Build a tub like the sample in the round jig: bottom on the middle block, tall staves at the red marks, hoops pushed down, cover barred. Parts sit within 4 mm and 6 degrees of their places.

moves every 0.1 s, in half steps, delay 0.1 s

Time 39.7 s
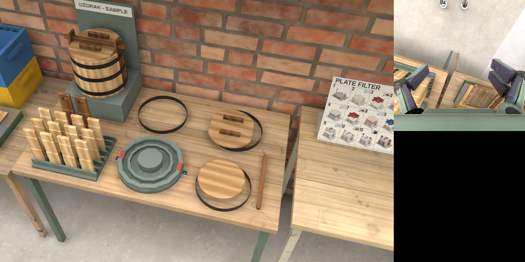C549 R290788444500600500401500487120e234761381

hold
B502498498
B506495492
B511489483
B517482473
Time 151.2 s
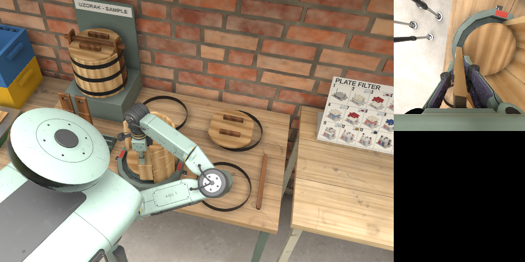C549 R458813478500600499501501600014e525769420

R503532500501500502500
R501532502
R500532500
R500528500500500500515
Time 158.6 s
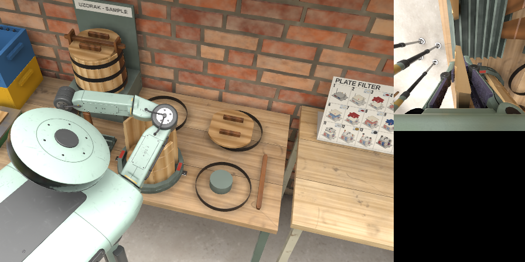C549 R394809494499600501530499595014e483759481

R606490473499510498500
R604490474499510498500
R604492474499510498500
R604494474499510498500
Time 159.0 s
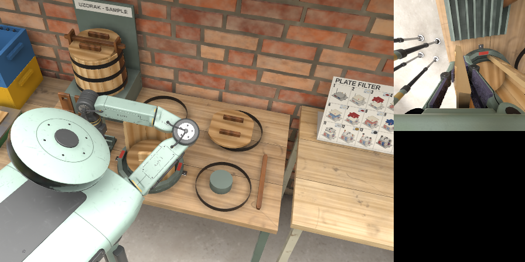C549 R416807488499600501537499593014e502763467

R603496475502510499500e570522403
R594500480502508499500e558508398
R582502485e543494400
R563504491e528484416
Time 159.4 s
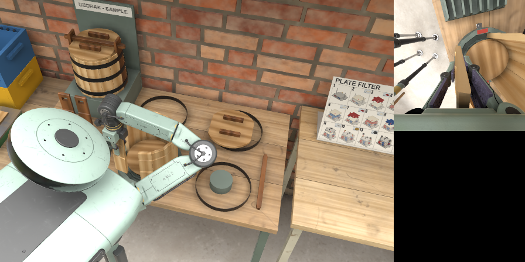C549 R436806483499600502543498590014e517767447

R543504495e517490443
R524512498
R510520499
R500518500
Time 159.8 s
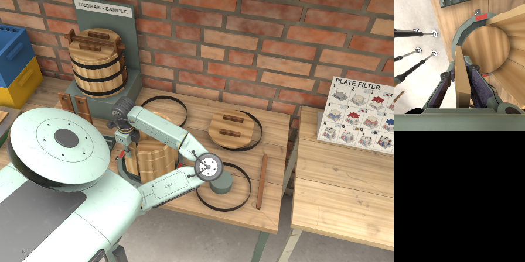C549 R446807481500600502543498590014e521766434

hold
hold
hold
R504516499500502500500
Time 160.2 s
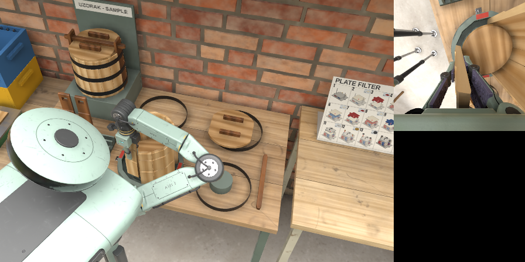C549 R446810481500600502543498590014e521767434

R509532498
R510540497500502500500
R506534498
R502532499
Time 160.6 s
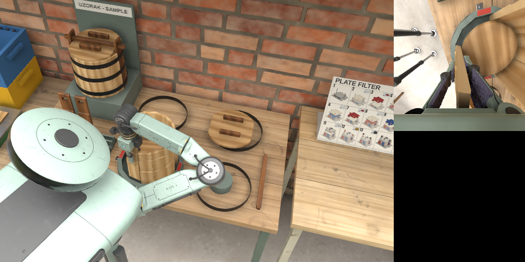C549 R447816481500600502544498590014e523770433

R500532500
R500532500
R500526500501500502515
R500516500
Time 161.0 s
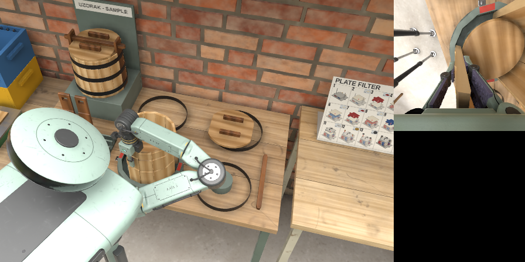C549 R447823481500600502544498590014e523773433

hold
hold
hold
hold
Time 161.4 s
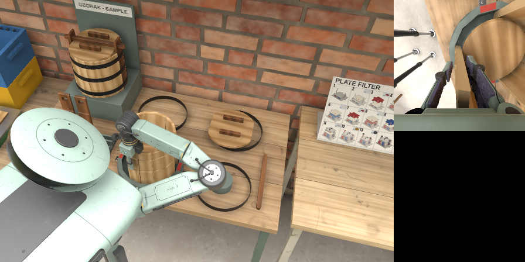C549 R447824481500600502544498590029e524775433

R500492500
R500456500
R500416500
R500388500
R500384500
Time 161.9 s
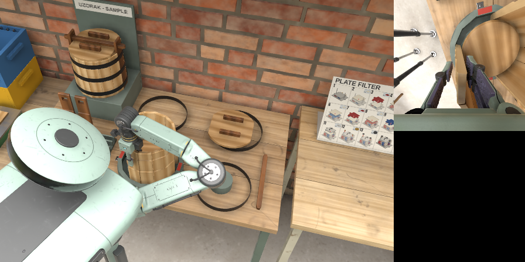C549 R447815481500600503544498590029e523771432

R500398500
R496420501499500498503
R475456505
R449486512500498500500
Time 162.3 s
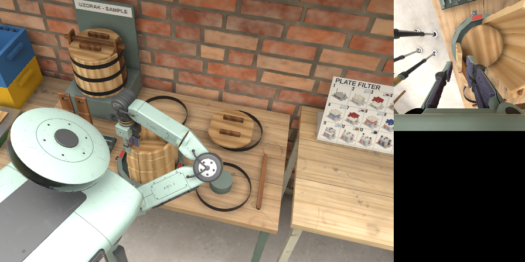C549 R447795481500600503544498590030e519761432

R421504518500496500500
R402508524500494500500e445464584
R390508526500492500500e436484610
R389508527500490500500e430496612
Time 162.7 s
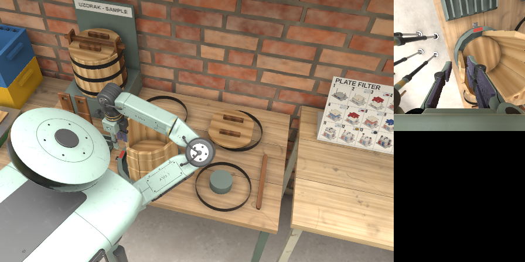C549 R433793484500600502542498591032e512753444

R390508526498492501500e422508615
R390508526500492503500e416502598
R387508525501492502500e410508595
R390508526501492502500e405512586
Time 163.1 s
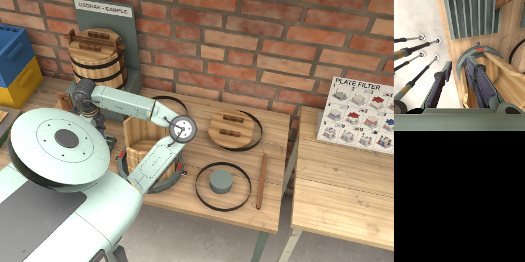C549 R410795490500600501537499593032e496753467

R390508526500492500500e403508575
R392508527498492501500e402498558
R390508526501492502500e398510556
R390508526501492502500e395526556
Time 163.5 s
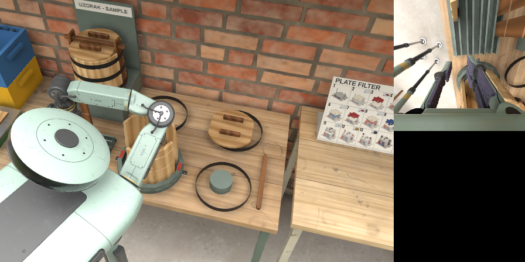C549 R388796495501600500531499595032e475753482

R390508526500492503500e393524547
R396508526498492501500
R413506522501494502500
R435506516501496502500
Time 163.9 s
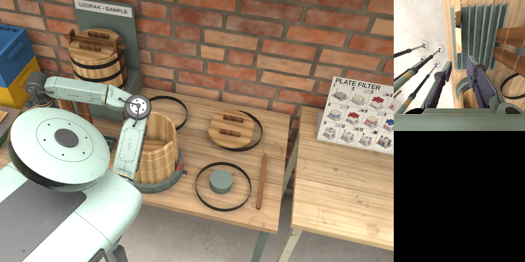C549 R366798500501600499526500597032e453757492

R464504510501498502500
R485502505
hold
hold
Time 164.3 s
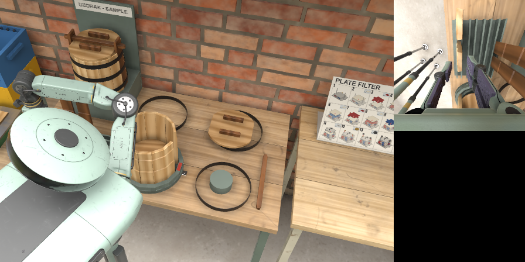C549 R357799502501600500524500597032e444757493

hold
R501522502
R501544502
R501570502
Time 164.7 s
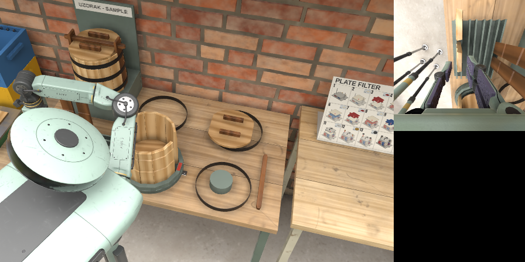C549 R357800502500600500524500597032e445758493

R500584500501500502500
R500590500
R500584500
R500566500
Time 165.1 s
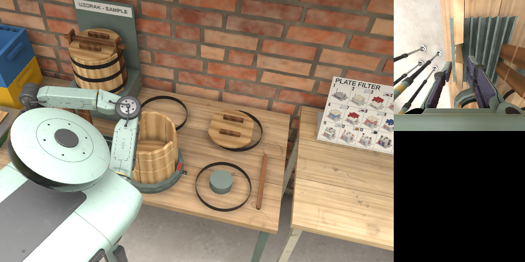C549 R357816502500600501524500597032e447764496

R500542500
R500518500
R500506500
hold
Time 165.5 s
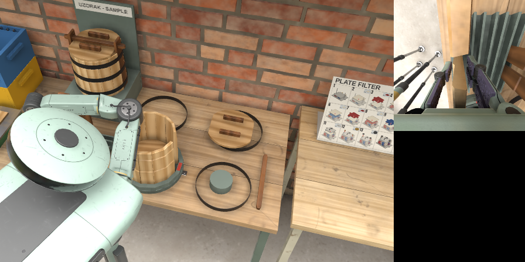C549 R357826502500600501524500597032e448769497

R500500500500500500467
hold
hold
hold
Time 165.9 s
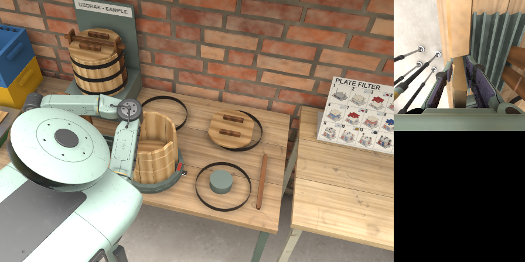C549 R357826502500600501524500597024e448769497

hold
hold
R500498500
R500484500
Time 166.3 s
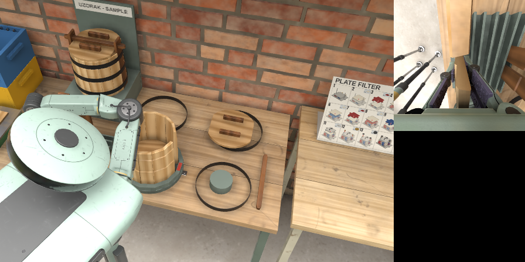C549 R357826502500600501524500597014e448769497

R500466500
R500448500
R500440500
R500444500
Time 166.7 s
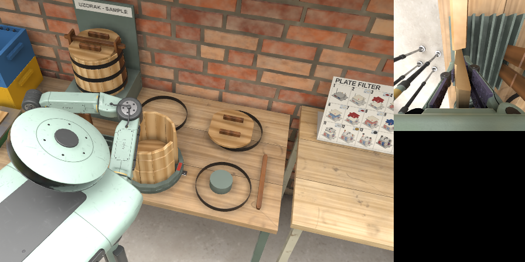C549 R357820502500600501524500597014e447766496

R500458500
R500476500
hold
hold
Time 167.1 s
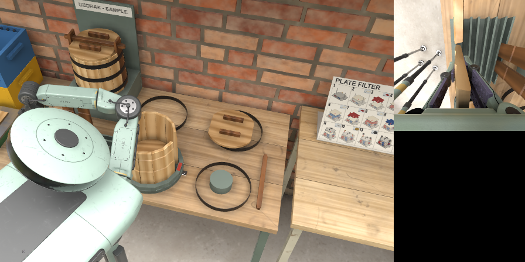C549 R357811503500600501524500597014e447762495

hold
R526498496500506500500
R556496492500514500500
R586492487498524501500e585496482
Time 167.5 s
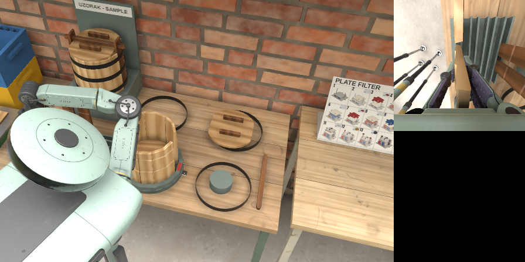C549 R359811502500600501525499597014e448762495

R605490484497528500500e600498475
R613490482499530498500e606496464
R618490481499532498500
R618490481499532498500
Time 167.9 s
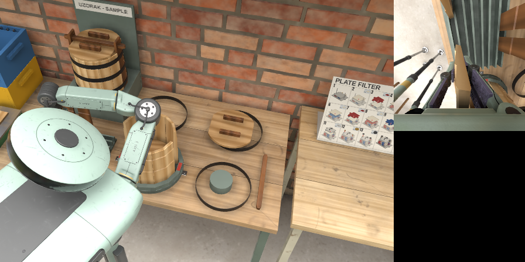C549 R378809499499600501542500591014e468761489

R616490482499532498500
R618490484499532498500
R619490482499530498500
R618492481499530498500
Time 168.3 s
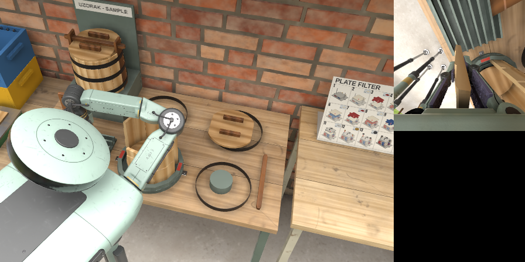C549 R402807495499600501561500579014e490761477

R613494482497528497500e583518421
R605498484500524497500e574524423
R590500489500518497500
R572504491500510497500
